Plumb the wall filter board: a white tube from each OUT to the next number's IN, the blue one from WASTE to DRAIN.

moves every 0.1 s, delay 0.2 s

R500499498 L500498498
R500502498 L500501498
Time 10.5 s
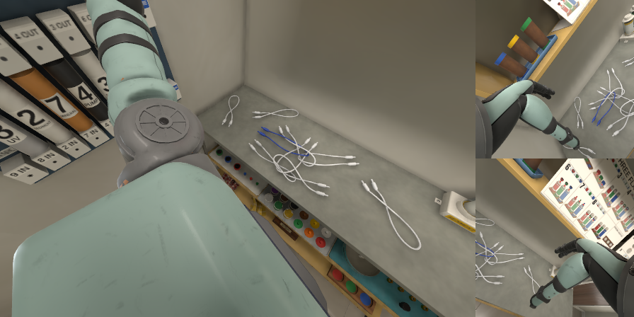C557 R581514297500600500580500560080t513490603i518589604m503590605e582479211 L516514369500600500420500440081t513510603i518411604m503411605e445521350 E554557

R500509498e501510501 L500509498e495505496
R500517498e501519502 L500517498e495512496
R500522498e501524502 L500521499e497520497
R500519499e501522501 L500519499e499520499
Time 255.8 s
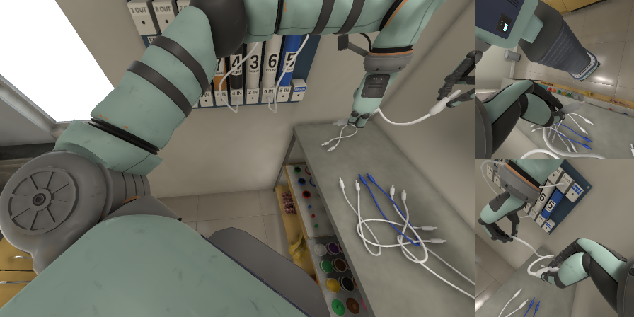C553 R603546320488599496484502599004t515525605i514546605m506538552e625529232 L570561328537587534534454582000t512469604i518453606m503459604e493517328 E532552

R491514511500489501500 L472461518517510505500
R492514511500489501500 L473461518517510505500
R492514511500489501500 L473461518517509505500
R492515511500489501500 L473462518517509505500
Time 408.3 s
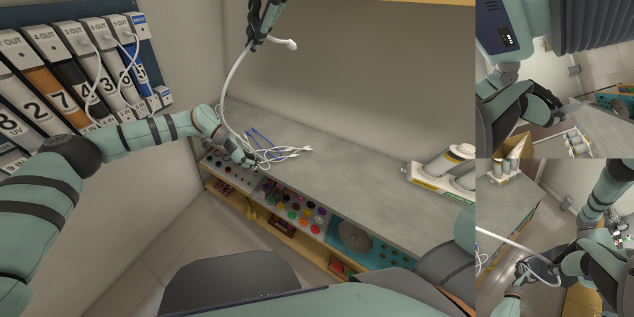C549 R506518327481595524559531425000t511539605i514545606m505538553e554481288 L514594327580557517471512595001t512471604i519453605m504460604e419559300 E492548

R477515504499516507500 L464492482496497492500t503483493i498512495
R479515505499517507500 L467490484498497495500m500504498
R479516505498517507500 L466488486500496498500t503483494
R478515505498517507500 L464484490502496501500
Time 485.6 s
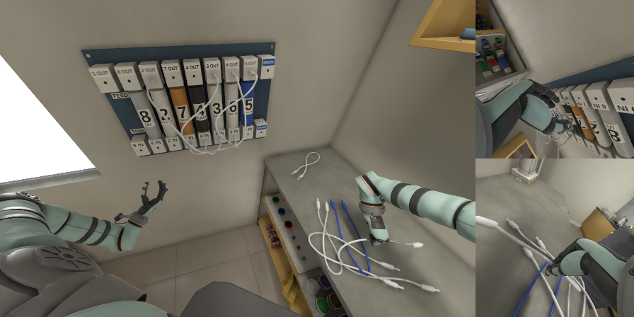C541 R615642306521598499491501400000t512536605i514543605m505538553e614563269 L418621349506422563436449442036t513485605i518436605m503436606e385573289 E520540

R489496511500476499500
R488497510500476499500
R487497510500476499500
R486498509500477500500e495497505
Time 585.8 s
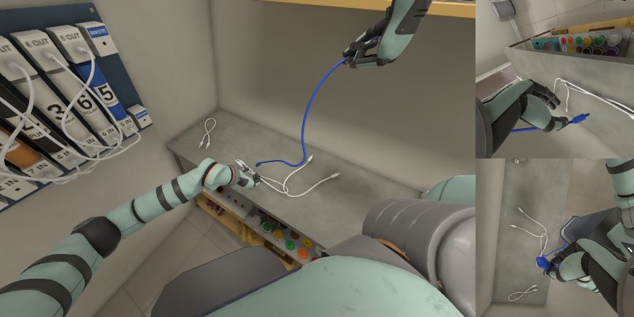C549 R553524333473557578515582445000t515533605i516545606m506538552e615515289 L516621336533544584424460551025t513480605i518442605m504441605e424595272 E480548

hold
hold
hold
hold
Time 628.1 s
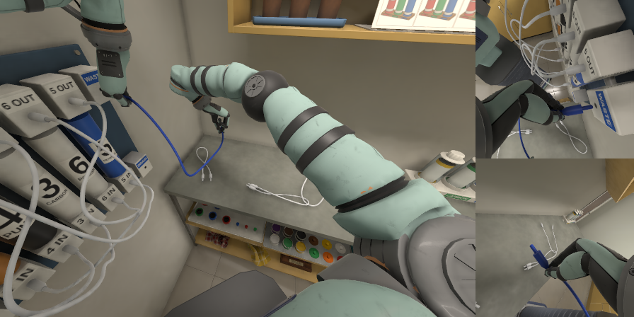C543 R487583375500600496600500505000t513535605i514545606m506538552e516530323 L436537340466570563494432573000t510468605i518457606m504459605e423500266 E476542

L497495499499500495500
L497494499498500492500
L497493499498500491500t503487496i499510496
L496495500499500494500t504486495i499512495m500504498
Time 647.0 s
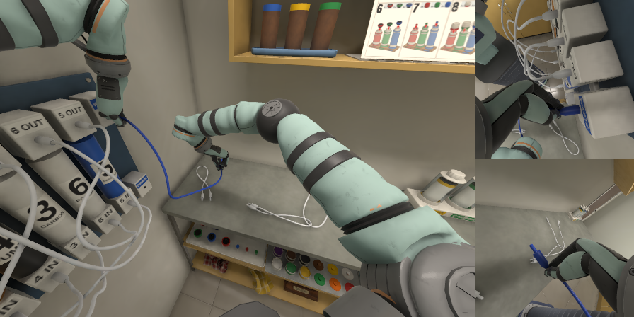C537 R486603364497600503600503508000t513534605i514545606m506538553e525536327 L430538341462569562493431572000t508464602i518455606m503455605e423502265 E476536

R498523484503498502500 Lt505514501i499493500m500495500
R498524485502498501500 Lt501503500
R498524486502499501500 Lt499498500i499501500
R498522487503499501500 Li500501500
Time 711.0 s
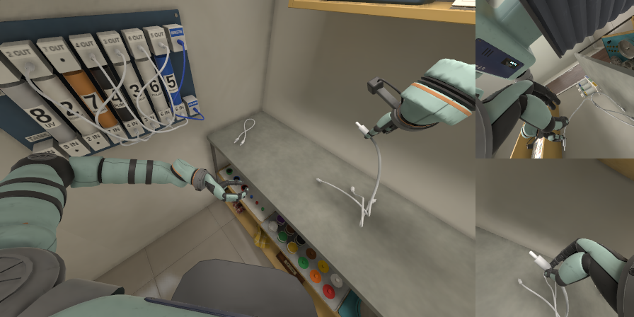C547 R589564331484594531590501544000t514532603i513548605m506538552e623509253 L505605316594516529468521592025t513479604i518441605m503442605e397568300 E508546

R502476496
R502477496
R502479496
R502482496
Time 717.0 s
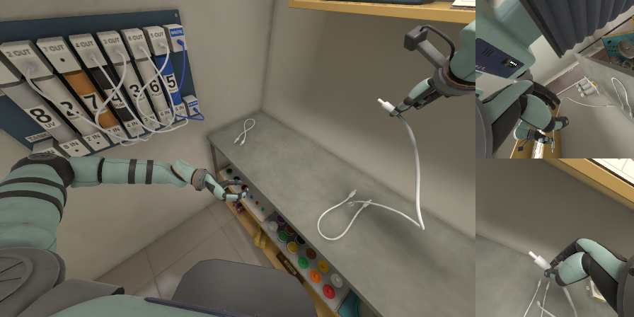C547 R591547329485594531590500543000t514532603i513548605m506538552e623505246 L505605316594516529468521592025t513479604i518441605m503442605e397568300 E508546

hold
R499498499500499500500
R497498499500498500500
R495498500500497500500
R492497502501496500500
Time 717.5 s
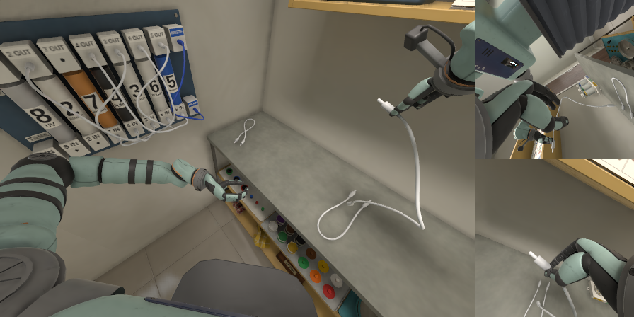C547 R591547329485594530590500544000t514532603i513548605m506538552e623505246 L505605316594516529468521592025t513479604i518441605m503442605e397568300 E508546

R490496503501494500500
R488496503500492500500
R485496504500490500500
R482496505500488500500t505535478i508465477
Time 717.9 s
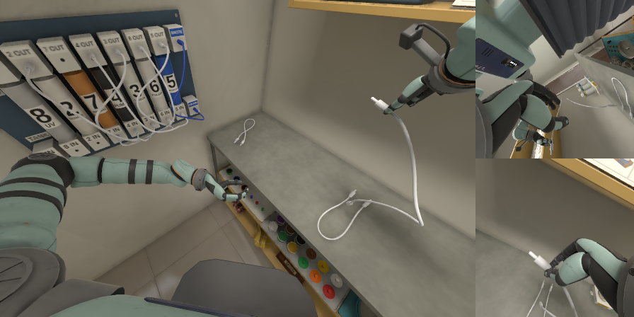C547 R587546330483594530586500551000t514532603i513548605m506538552e622505247 L505605316594516529468521592025t513479604i518441605m503442605e397568300 E508546

R480496507500487500500t503530484i506470483m500500499
R478495508500486500500t502523489i505476488
R475494508500484500500t502519493i504480492
R473494509500482501500t502521491i504478490e494497509
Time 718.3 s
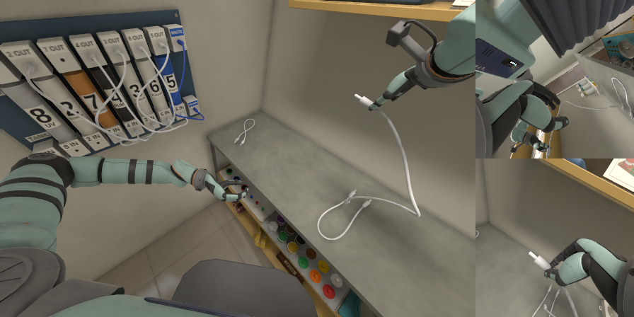C547 R579545333478594526575500566000t513532604i513549605m506538552e621504250 L505605316594516529468521592025t513479604i518441605m503442605e397568300 E508546

R471494511500480501500t503526488i505474487m500500501
R469493511500479500500t503531484i506470483
R467493511501478500500t504534481i507467480
R467494512501478501500t505537477i508465476
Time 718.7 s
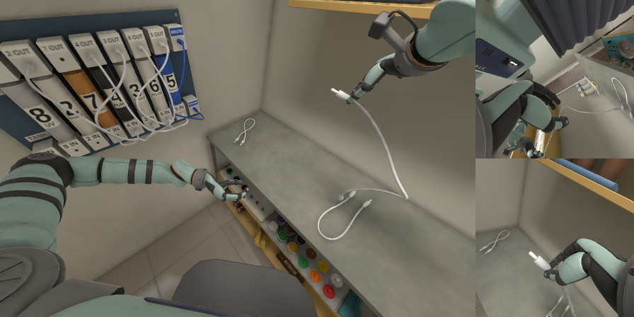C547 R566543338471594518553500585000t513531604i514548605m506538552e618503254 L505605316594516529468521592025t513479604i518441605m503442605e397568300 E508546

R469493511500480501500t506540473i509462471
R472494510500482500500
R474494509501483500500i509462472
R477495508501484501500
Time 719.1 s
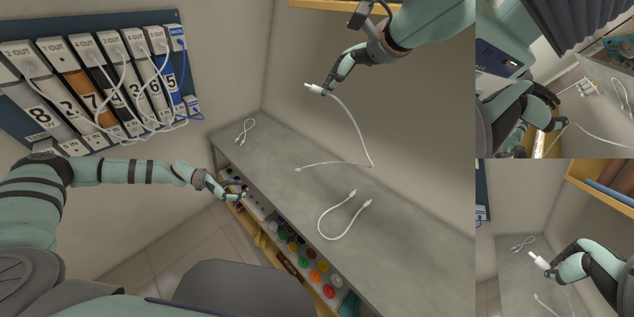C547 R550541343467594507521500598000t513532604i513548605m506538552e613503264 L505605316594516529468521592025t513479604i518441605m503442605e397568300 E508546

R480495507500486501500
R482495506500488500500t506537476i509463474
R485497504501490500500t504532482i507468481m500500499
R487497503501492501500t503525488i505474487
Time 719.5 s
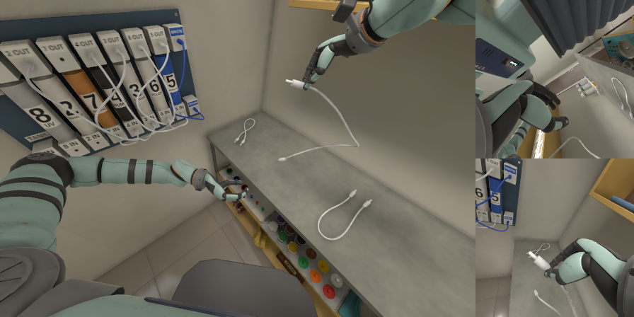C547 R542539347466594500501500600000t513532604i513548605m506538552e610504270 L505605315594516529468521592025t513479604i518441605m503442605e397568300 E508546

R490497503500494501500t502520492i504479491
R492497502500495500500
R495497501501496500500t502522491i504478490
R497498499
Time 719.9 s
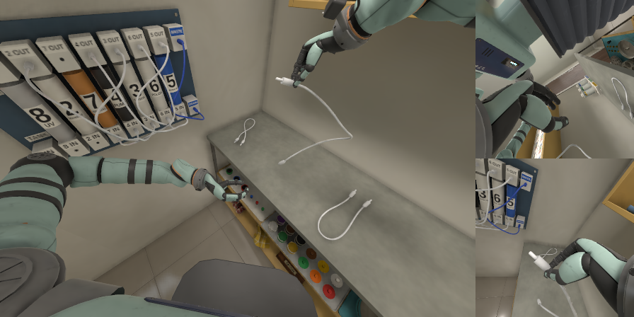C547 R536538349466594496489500599000t513531604i513548606m506538552e607505274 L505605315594516529468521592025t513479604i518441605m503442605e397568300 E508546

R499498499500499500500
hold
hold
R500499498
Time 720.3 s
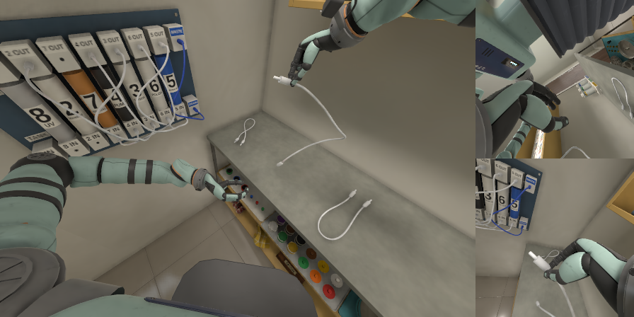C547 R535538349466594495486500599000t513531605i514548606m506538552e606506275 L505605315594516529468521592025t513479604i518441605m503442605e397568300 E508546

hold
hold
hold
hold
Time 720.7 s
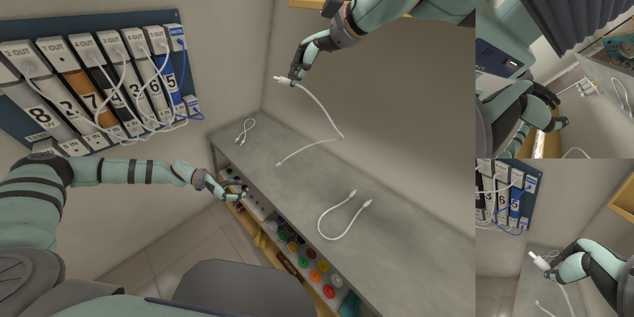C547 R535538349466594495486500599000t513531605i514548606m506538552e606506275 L505605315594516529468521592025t513479604i518441605m503442605e397568300 E508546

hold
hold
L502499501501500501500
L512502513505500508500
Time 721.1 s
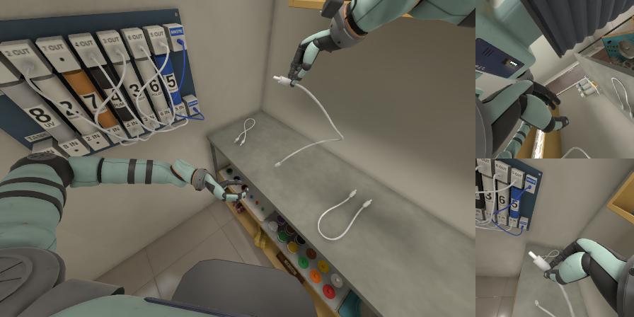C547 R535538349466594495486500599000t513531605i514548606m506538552e606506275 L505605315594516529468521592025t513479604i518441605m503442605e397568300 E508546

L523505526510501517500
L528507532512501521500
L529507532513501521500
L528506531513501522500
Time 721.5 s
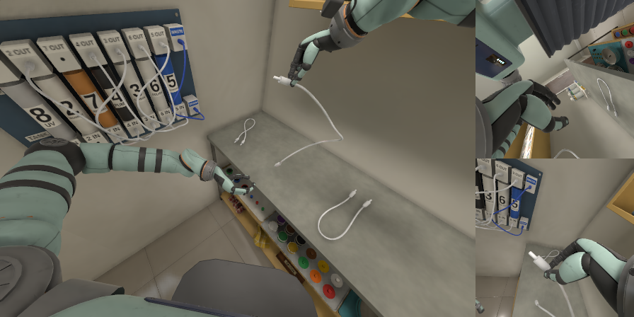C547 R535538349466594495486500599000t513531605i514548606m506538552e606506276 L512607324591528530467506594025t513479604i518441605m503442605e404563306 E508546

L527506531512501522500
L528507531512501521500
L528507531513500521500
L528508530512500520500
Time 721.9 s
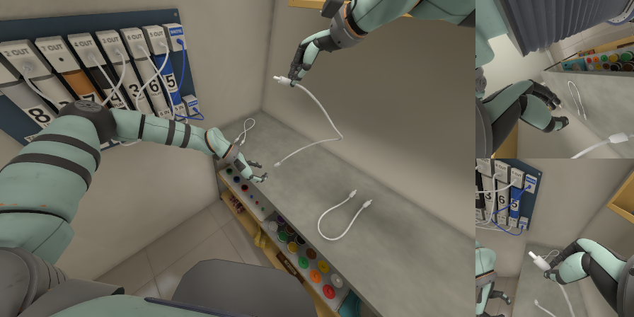C547 R535538349466594495486500599000t513531605i514548606m506538552e606506275 L524612338579550536472478593025t513479604i518441605m503442605e424548317 E508546

L528511528510500517500
L525514522506500511500
L520517515
L516517510
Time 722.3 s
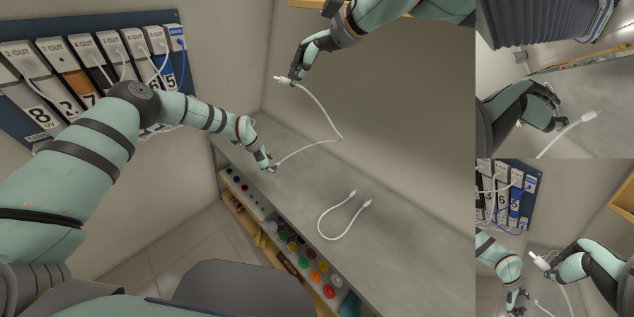C547 R535538349466594495486500599000t513531605i514548606m506538552e605506275 L536617352564563544482457588025t513479604i518441605m503442605e451539320 E508546

L512514508
L508509504
L504505501
L501502500
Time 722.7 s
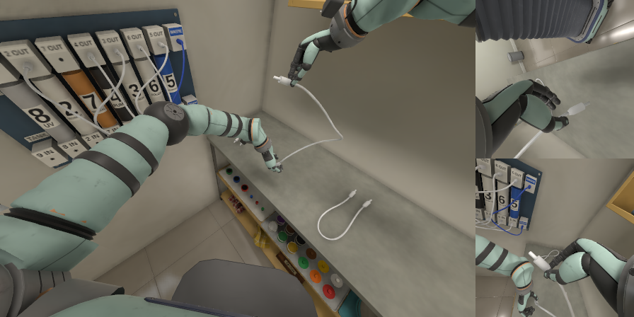C547 R535538349466594495486500599000t513531605i514548606m506538552e606506275 L543624358563564544483456588025t513479604i518441605m503442605e464548318 E508546

L500500499
hold
hold
hold
hold
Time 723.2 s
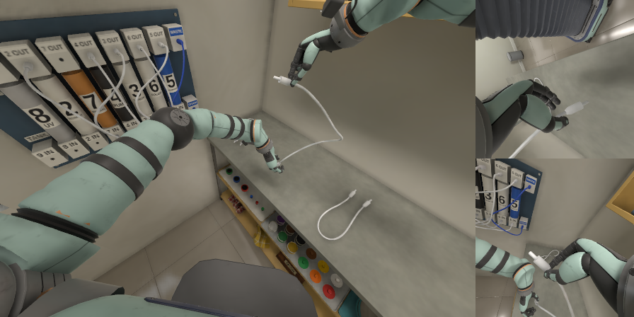C547 R535538349466594495486500599000t513531605i514548606m506538552e606506275 L544626358563564544482456588025t513479604i518441605m503442605e466551317 E508546

hold
L498498499
hold
L498498498
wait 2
L501501500
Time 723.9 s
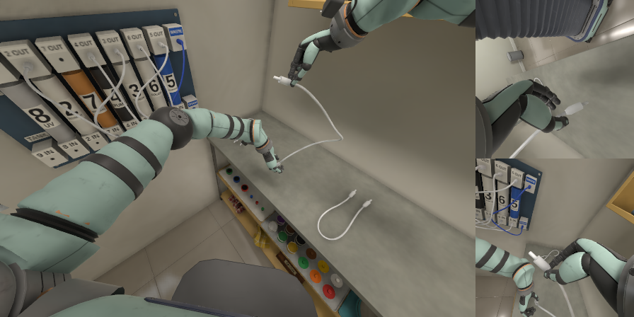C547 R535538349466594495486500599000t513531605i514548606m506538552e606506275 L544626358563564545482456588025t513479604i518441605m503442605e466551317 E508546

L503503502500499501500
L504504503
L504504502
L501502501500500501500
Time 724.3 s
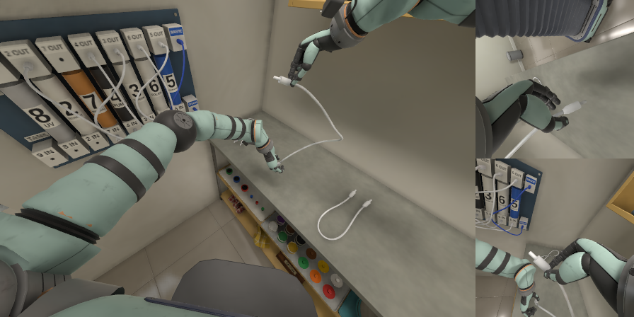C547 R535538349466594495486500599000t513531605i514548606m506538552e606506275 L545627359562564545482456588025t513479604i518441605m503442605e468552317 E508546

hold
hold
Lt500498500i499501500m500503500
Lt500496500i499504500m500505500
Lt500496500
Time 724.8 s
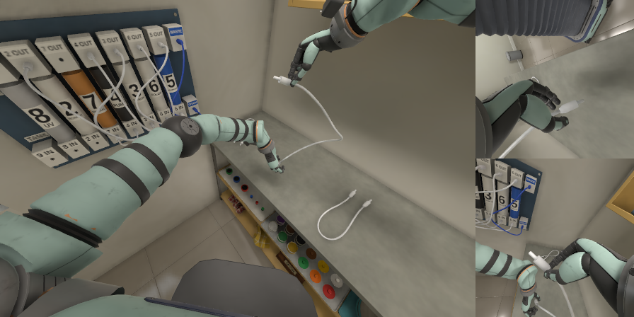C547 R535538349466594495486500599000t513531605i514548606m506538552e605506275 L546628360561565545482456588025t513479604i518441605m503442605e470555316 E508546

Lt499496500i500503500m500505500
Lt499497500i500504500m500505500
Lt500497500m500505500
Lt500496500i500504500m500505500
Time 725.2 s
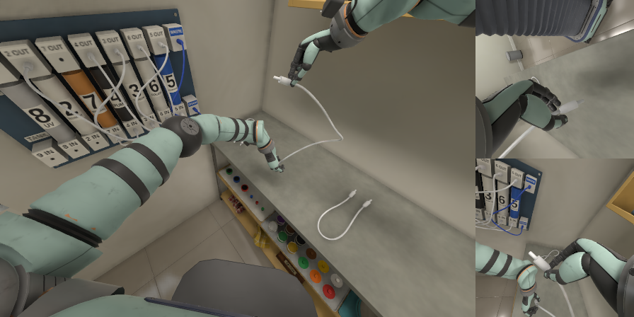C547 R535538349466594495486500599000t513531605i514548606m506538552e606506275 L546628360561565545482456588017t513475604i517445605m503447605e470555316 E508546

Lt500496500i500504500m500505500
Lt500496500i500504500m500505500
Lt500496500i500504500m500505500
Lt500499500i500501500m500501500
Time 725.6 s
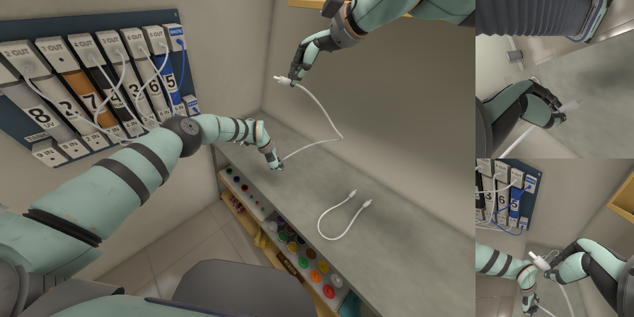C547 R535538349466594495486500599000t513531605i514548606m506538552e606506275 L546628360561565545482456588008t513471604i517449605m503453605e470555316 E508546

Lt501493498i500505499m500502499
Lt501491497i500506498m500503498
Lt501491497i500507498
Lt501491497
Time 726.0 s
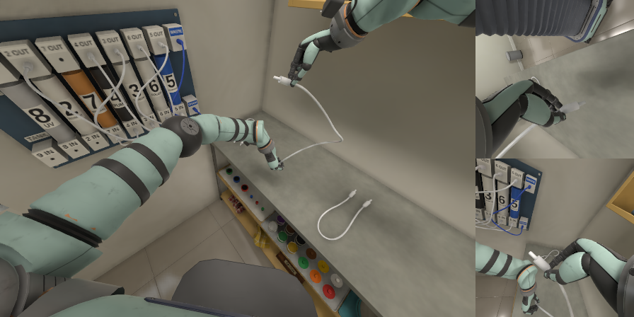C547 R535538349466594495486500599000t513531605i514548606m506538552e606506275 L546628360561565545482456588003t513469604i518451606m503457605e470555316 E508546

hold
Lt501491497
R498499498 L496496498501501499500t501490497i499507497
R492501497500498499500 L484484497506505496500
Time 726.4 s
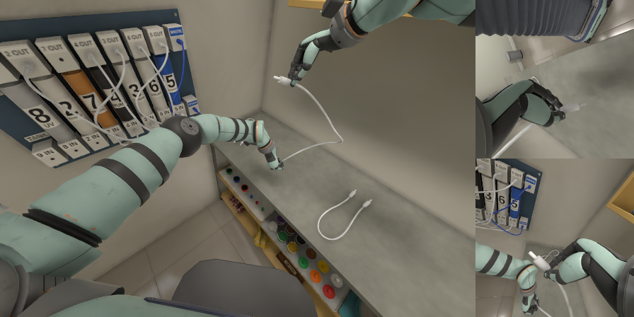C547 R535538349466594495486500599000t513531605i514548606m506538552e606506275 L546628360561565545482456588002t513469604i518451606m503458605e470555316 E508546

R485504496500497499500 L470470496512510493500e455465513
R481506495500496499500 L463463495514512492500t501488496i500509497m501503499
R481506494501496499500e493499506 L463463494514513492500t502486495i500510496m501504498
R483505494501496499500e492497505 L464463495514513491500t502485494i499511496
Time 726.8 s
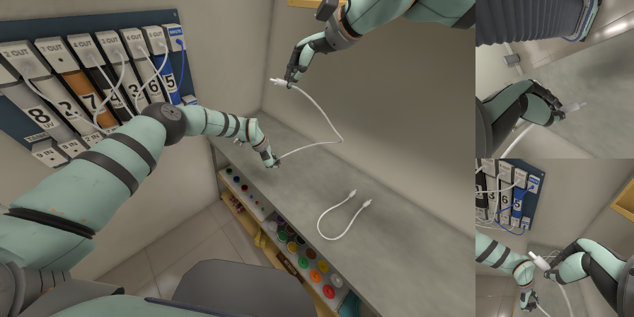C547 R532540348466594495483500599000t513531605i514548606m506538552e604506276 L539622360568557546486448585001t513468604i517451605m503458605e459546319 E508546

R485505494500496499500e492500507 L465462496515513491500t502483493i499512495m500505497
R484506494500496499500 L466463495515513492500
R484506494501496499500 L466464496514513492500
R484506494501496499500 L465464497514513492500
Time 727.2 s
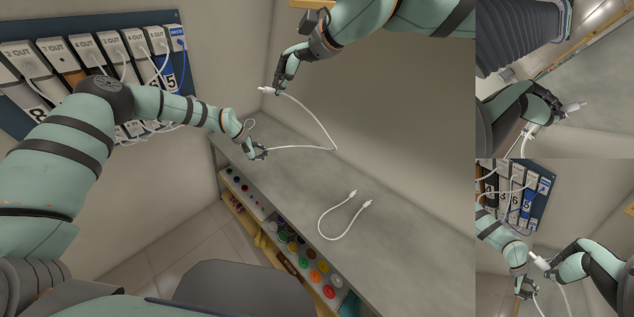C547 R525543346468595493477500597000t513531605i514548606m506538552e602505278 L525605358583537542494432573001t513468604i518451605m504458605e437535319 E508546

R484506495500496499500 L465463496514513492500
R484506495500496499500 L464463496514512492500
R485506494501495499500 L463462496514511492500
R485506494501495499500 L464462496513509493500
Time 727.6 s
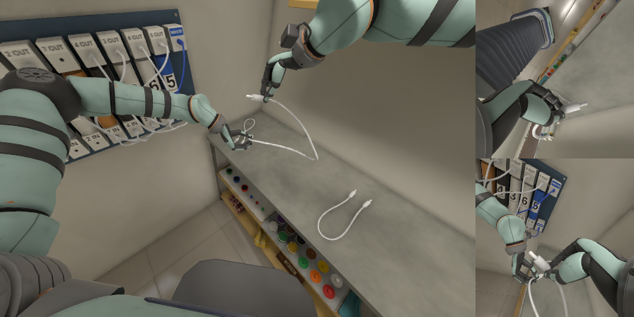C547 R518546344470595492471500596000t513531605i514548606m506538552e598506281 L510589356593519531497418557000t513468604i519452605m503458605e416531313 E508546

R485506494500496499500 L465463495512507494500
R485506494500496499500 L466464495511504494500
R485505494501496499500 L466465495509501495500
R485506495501496499500 L466465495508498497500
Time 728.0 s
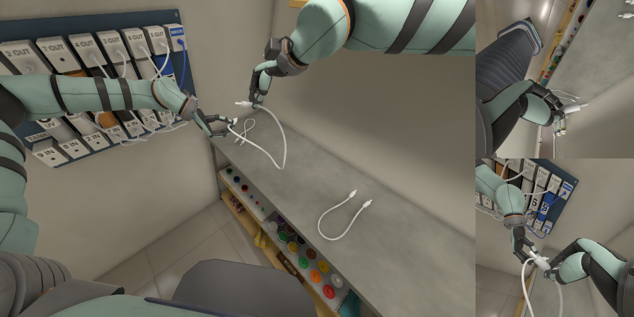C547 R511550342473596490465500594000t513531605i514548606m506538552e595506284 L494572354598504521495408539001t513468604i519452605m503457605e400529302 E508546

R486506495501496499500 L466466494507496498500
R486506494500496499500 L466467494506494498500e480489469
R486506494500496500500 L466468494504491498500
R486506494501496500500 L466468494503488499500
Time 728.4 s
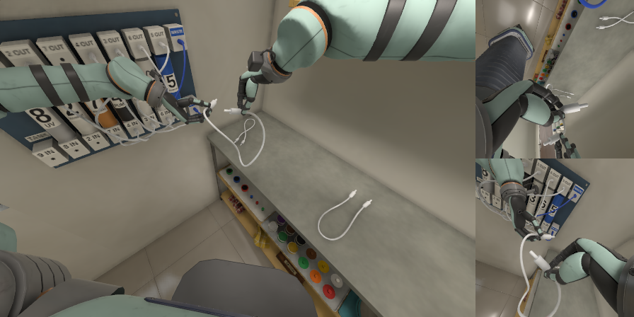C547 R504553340475596489459499591000t513531605i514548606m506538552e590507287 L478557352597496523489404526001t512468604i519452605m503457605e389526289 E508546

R486505494501496499500 L467469493502486501500
R485505494501496499500 L467469493501484501500
R485506494501496499500 L465468493500482501500
R486506494500496499500 L464468493499481501500
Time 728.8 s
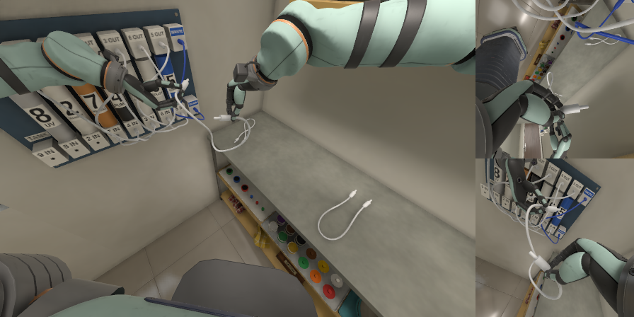C547 R497556338477597488453500588000t513531605i514548606m506538552e586508290 L462544351591493540485403519001t512468604i519452605m503457605e381522274 E508546

R486506494500496499500 L465469492500480501500
R486506495501496499500 L466468493500480501500
R487505495501496500500 L468470494500482501500
R492502496500498500500 L481481496500489500500
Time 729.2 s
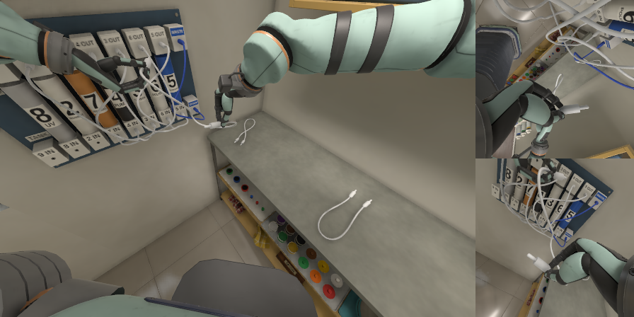C547 R490559336479597487448500585000t512531605i514548606m506538552e580509293 L445530349575494565481403513001t511468604i519452605m503457605e376522259 E508546

L495493498500496500500t503486495i498509497m500505498
Lt502491497i498506498m500503499
R502499499 Lt502493498i499505499
hold
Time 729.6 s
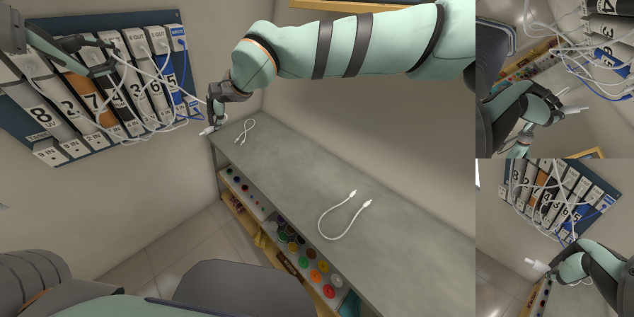C547 R486561335480597487445500583000t510531604i514548606m506538552e577510294 L435522348562495578480403510001t511468604i519452605m503457605e375523253 E508546

hold
L502498497t502491497
R502498498 L504498497
Lt502490497i499506498m501504498
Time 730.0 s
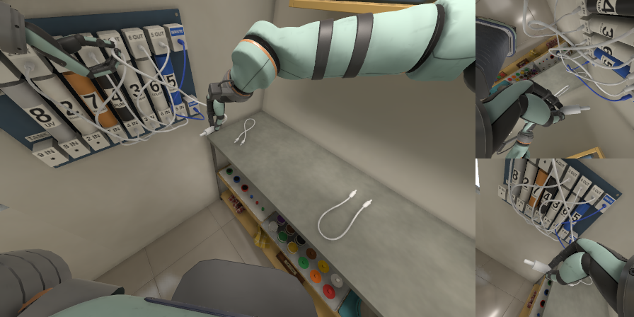C547 R486561335480597487445500583000t510532604i514548606m506538552e577510294 L435522348562495578480403510002t511469604i518452605m503456605e375523253 E508546

hold
hold
Lt502489497m500505498
Lt502489496i499507497 B500500501
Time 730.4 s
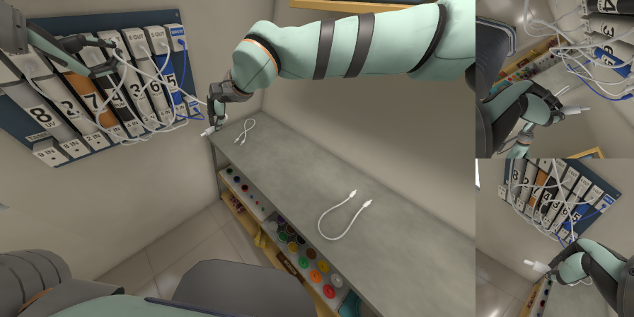C547 R487561335480597487445500583000t510532604i514548606m506538552e578510294 L436522348562495578480403510002t511469604i518453605m504456605e375523253 E508546

Lt502488496 B501502509
Li500508497 B503505523
Lm501505498 B504508538
Lt503487495 B505510551
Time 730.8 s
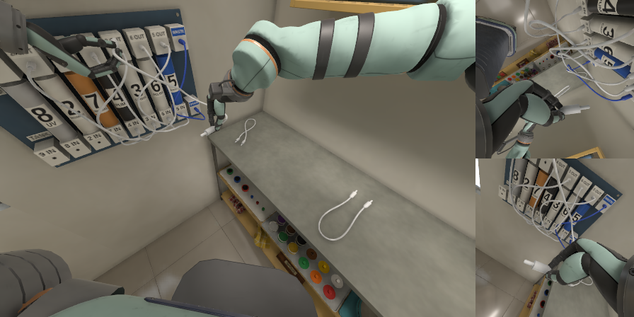C547 R487561335480597487445500583000t510532604i514548606m506538552e577510294 L436522348562495578480403510001t511469604i517453605m503457606e374523253 E508546

Rt505520492i503481491m500500501 Li499508497 B507512560
Rt504515494i502486494m500500502 L499499498t502486495m500506497 B508514566
Rt504509497i501491497m500499503 B507514568
Rt504507498i501493498m500499503 Li499509497 B507513565
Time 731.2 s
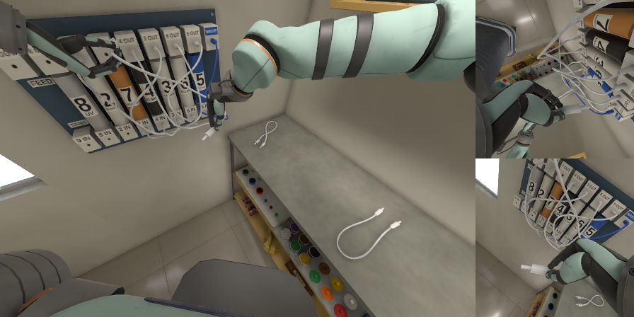C547 R486561335480597487445500583000t510532604i514546605m506538552e577510294 L436522348562495578480403510001t512469604i519453605m504457606e374523253 E508546

Rm500499503 B506512559
R503498497m500500503 Lt503485495 B505510549
Rt501506498i500495498 B504507535
Rt502507498i501494498 Lt503484494i499509496m501506497 B502504520
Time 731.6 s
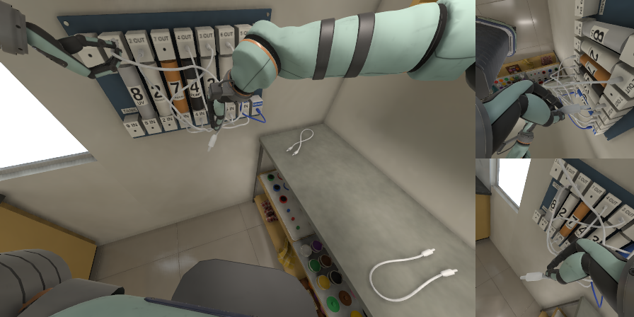C547 R487561335480597487445500584000t512535604i515543605m506537555e578510294 L436523347562495578480403510001t511469604i518453605m503457606e375523253 E508546

Rt502508497i501493497 Lt503484494i499510496
Rt502509497i501492497 Lt504484494
Rt502510496i501491496m500500501 Lt504484494
Rt502511496i501490496 Lt504489497i499507498m500502499
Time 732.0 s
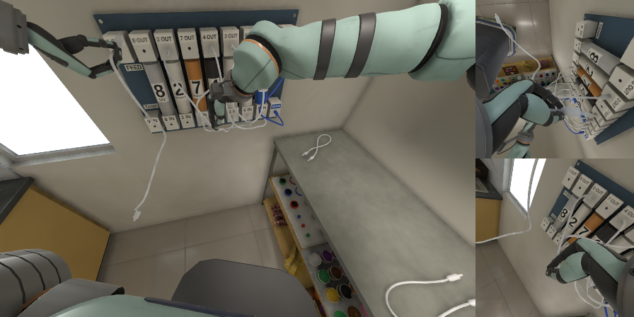C547 R487561335480597487445500584000t512535604i515543605m506537557e579510294 L437523348563495578480403510000t510468604i518453605m504459605e376523253 E508546

Rt502505499i501496499m500500497 Lt503492497i499506498
Rt502501500i501500500m500500497 Lt504492498
Rm500500499
Ri500498499
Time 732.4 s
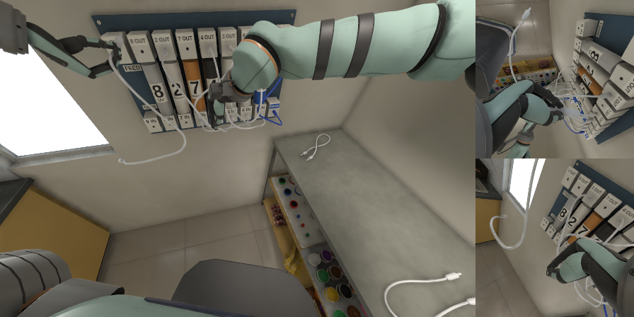C547 R487561335480597487445500584000t511536603i514543605m506537557e577510294 L436522348563495578480403510000t510467604i519452606m504459605e374523253 E508546

Rt501502499i500498499
Rm500500501
hold
hold
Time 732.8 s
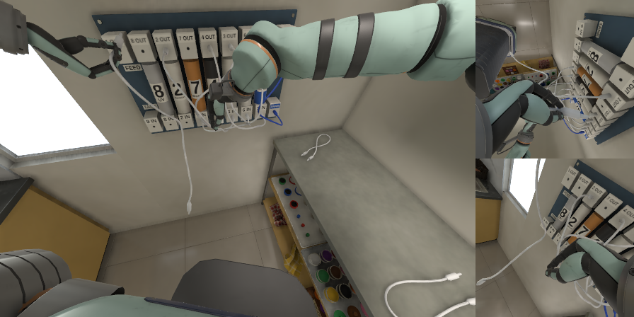C547 R487561335480597487445500584000t512535604i514544605m506537556e578510294 L436523348563495578480403510000t510467604i519452606m504459605e375523253 E508546

E500499
E494489
E487473
E482465
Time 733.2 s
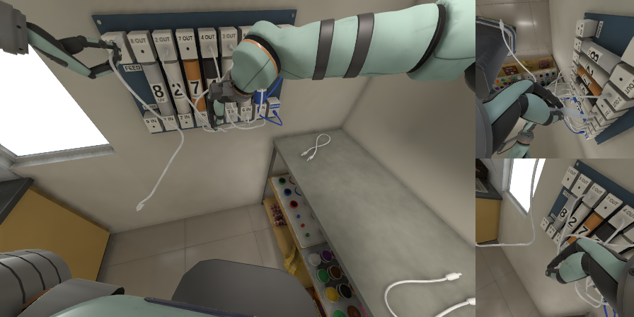C547 R487561335480597487445500583000t512535604i514544605m506537557e577510294 L436523348562495578480403510000t510467604i519452606m504459605e375523253 E508546

E486472
hold
hold
hold
